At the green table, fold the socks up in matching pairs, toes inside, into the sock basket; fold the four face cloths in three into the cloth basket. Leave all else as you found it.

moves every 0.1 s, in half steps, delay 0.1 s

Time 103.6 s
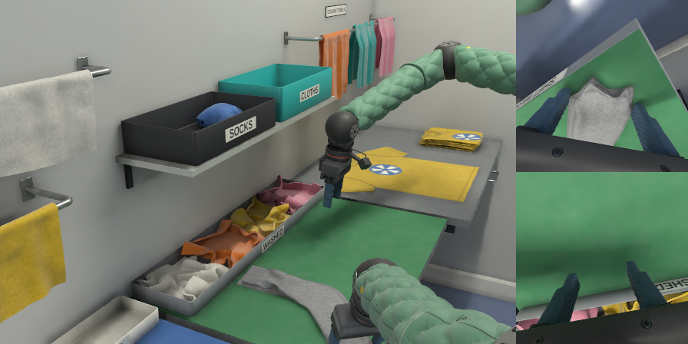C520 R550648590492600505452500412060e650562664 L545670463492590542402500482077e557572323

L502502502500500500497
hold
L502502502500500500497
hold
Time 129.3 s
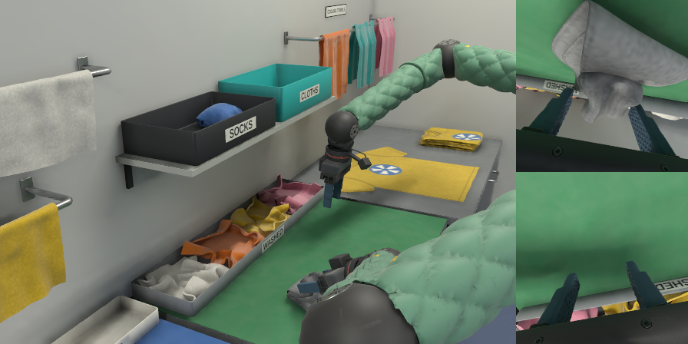C520 R550648590492600505452500412060e650560664 L529660506443550565425500434072e527586358

hold
hold
L506484496494502495538
L509472491487502489500
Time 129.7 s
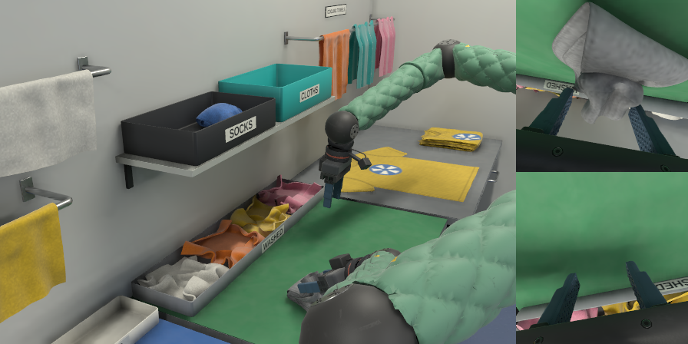C520 R550648590492600505452500412060e650560664 L529660506443550565425500434082e527586358

L509466491485502487500
L509470493483502485500
L508480495481502484500e483452515
L506488498476504482500
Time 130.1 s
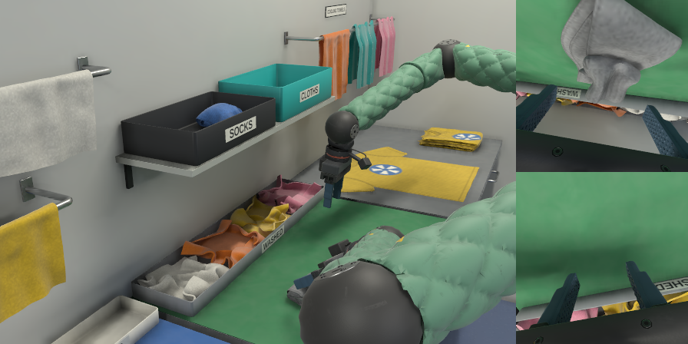C520 R550648590492600505452500412060e650560664 L531654504450563559424500435110e526579357

L504494500474504480500
L504496500472502478500
L506496500470502478500
L508494499472504478500
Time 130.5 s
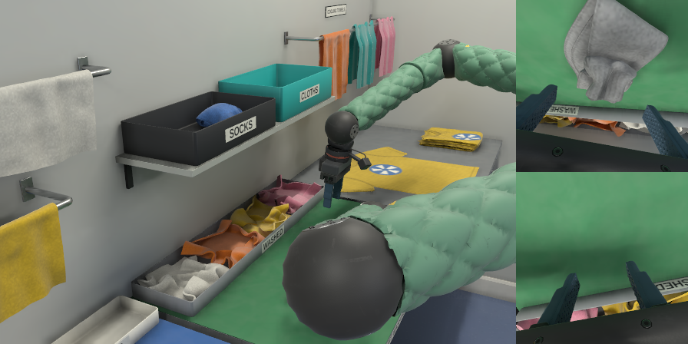C520 R550648590492600505452500412060e650560664 L531653503461579547422500437110e523569362

L506494498472504478500e476452548
L506494498472502478500
L506494498470502478500
L506494498472502478500
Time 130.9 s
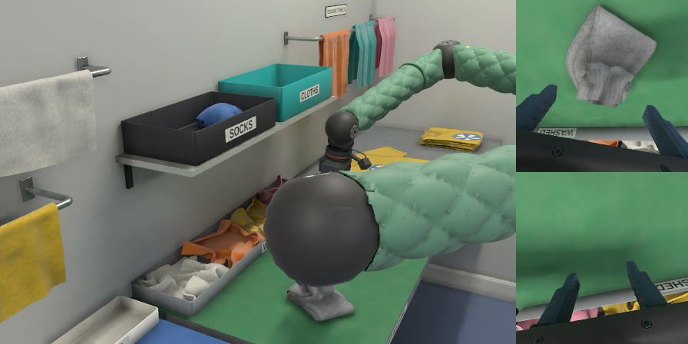C520 R550648590492600505452500412060e650561664 L532653503476592531421500439110e518559370

L506494498472504476500e477460558
L506494498474504478500
L506494498483502487500
L504498498
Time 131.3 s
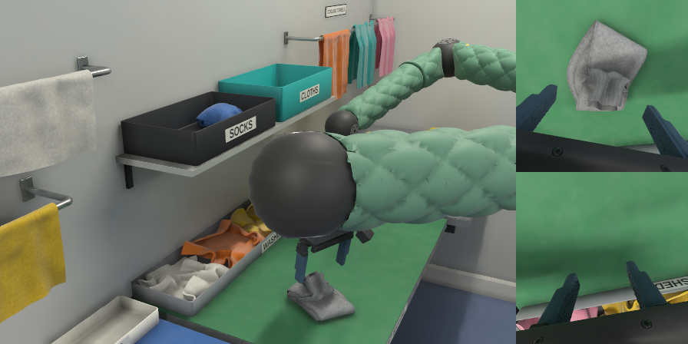C520 R550648590492600505452500412060e649559664 L533652503491599513419501441110e514551379

hold
hold
L489498513500498500495
L476498528500496500500
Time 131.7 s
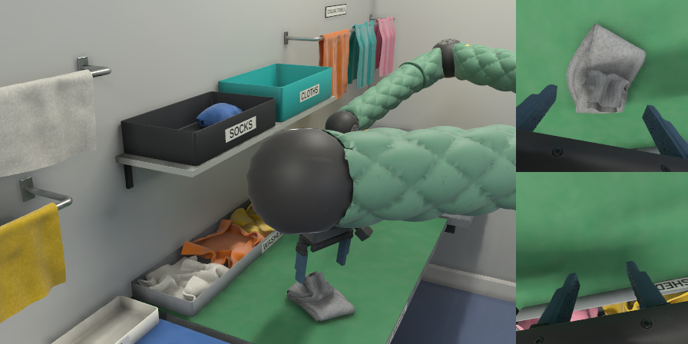C520 R550648590492600505452500412060e650560664 L532652502492599512419500441110e514551381

L469498537500496500495
L469498537500496500500
L471498533500496500495
L472502528500496502500
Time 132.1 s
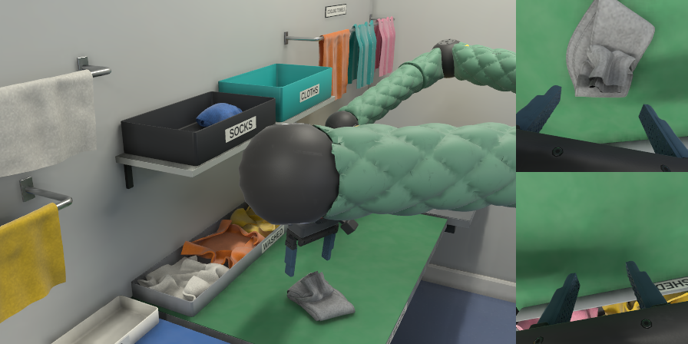C520 R550649590492600505452500412060e649560664 L526652510492599511421501438095e512551387

L478510524500496502495
L484518519
L487524513500500500495
L491526509
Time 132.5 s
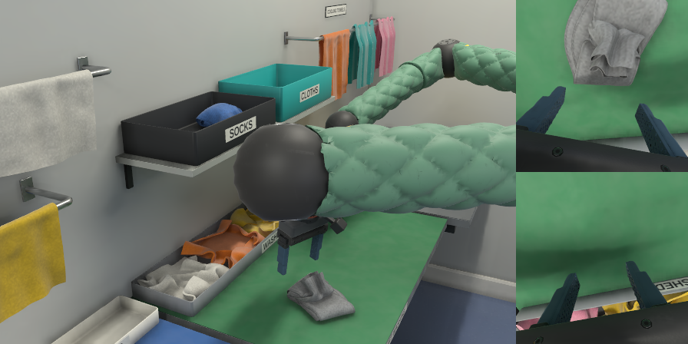C520 R550648590492600505452500412060e650560664 L521655515491599511423500437085e510552392

L496524504500500500495
L502522500e495512516
L505522494500500500495
L509518489
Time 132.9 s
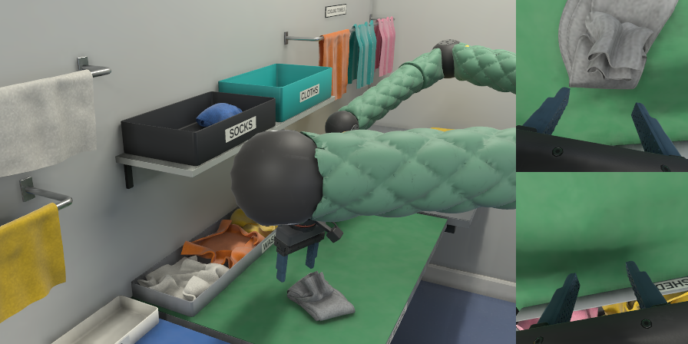C520 R550649590492600505452500412060e650560664 L520661515492599511423500437075e509555395

L513508485500500502495
L520506478
L526502472500500500495
L526500470
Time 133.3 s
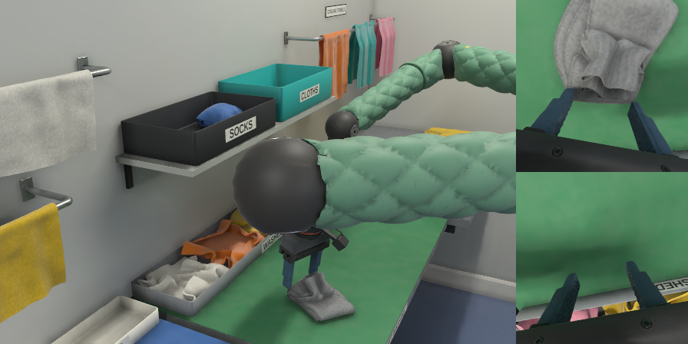C520 R550648590492600505452500412060e650561664 L523663512491599511423500437065e509557393

L528498470500500500495e505500482
L526498470
L526498470500500500495
L526500472
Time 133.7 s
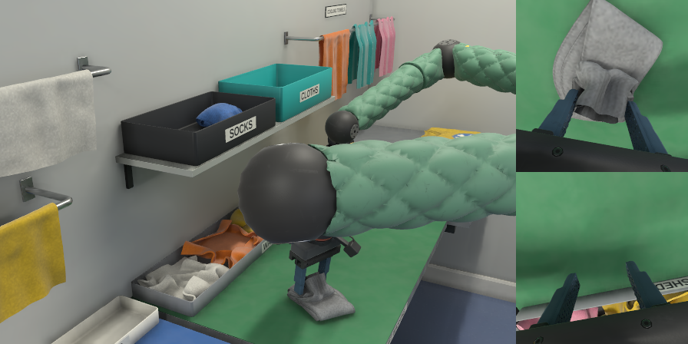C520 R550648590492600505452500412060e650560664 L528664505491599511423500437055e511557387

L526498472500500500495
L524498472
L524500474500500500495
L522500474
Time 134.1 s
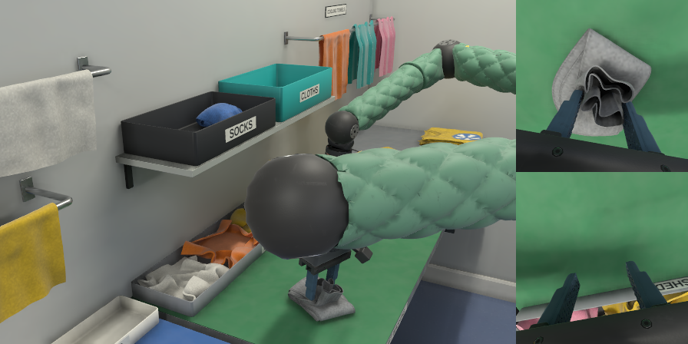C520 R550648590492600505452500412060e650560664 L533664500491599511423500437045e513558381

L524500474500500500495e507504483
L524498474e507502483
L520496476500500500495e507502487
L518490480e505498488
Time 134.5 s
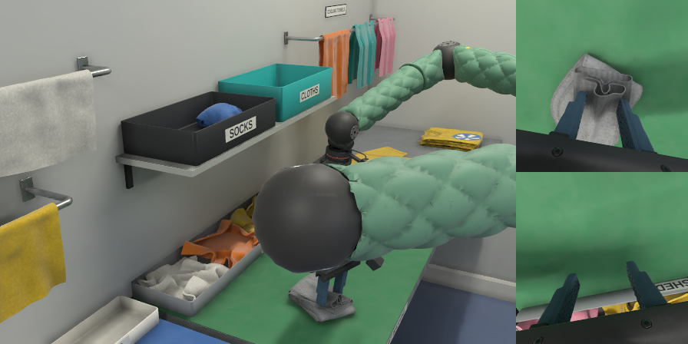C520 R550648590492600505452500412060e650561664 L537664494491599511423500437035e515559376

L513482491500500500495e502496498
L506470500e500488504
L499464508498500500496
L495464514498502498500
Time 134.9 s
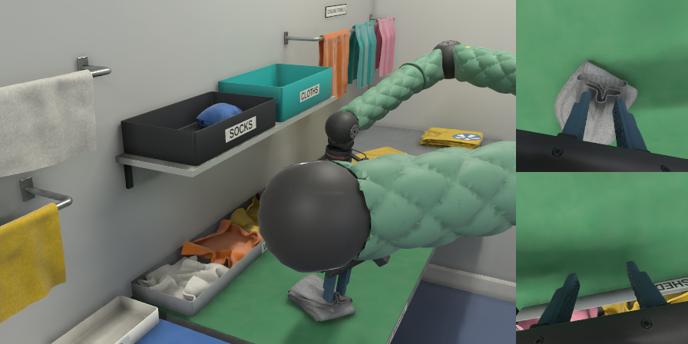C520 R550649590492600505452500412060e650561664 L539660492491599511423500437026e517557373

L490468525496504496500
L485480531494504497500
L481488538494506495500
L481490538494506495500
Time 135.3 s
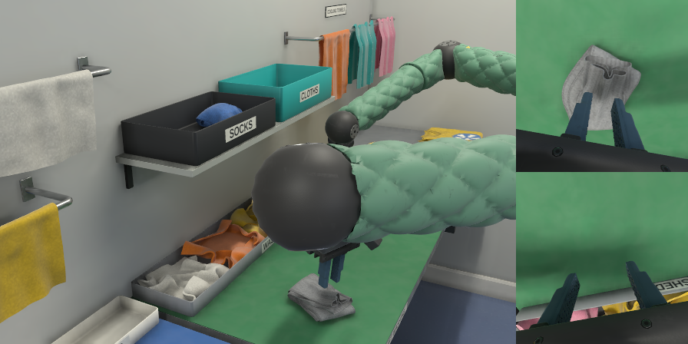C520 R550648590492600505452500412060e650561664 L536655498494599508421500439026e515554378

L490492523
L497496508498502500500
Le495498510
hold
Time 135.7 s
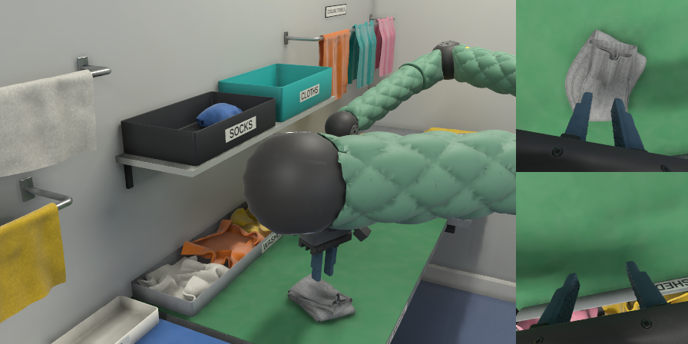C520 R550648590492600505452500412060e650561664 L533654502496600506419500441026e513552384

hold
L502498500
hold
L502498502500500498540
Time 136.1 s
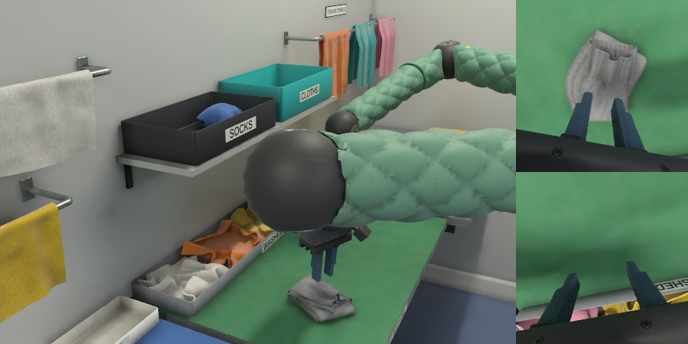C520 R550648590492600505452500412060e650561664 L533654502496600506419500441026e513552384

L502500502498500498540
L502500504496500496540
L502500504494500497540
L502502504496500496540
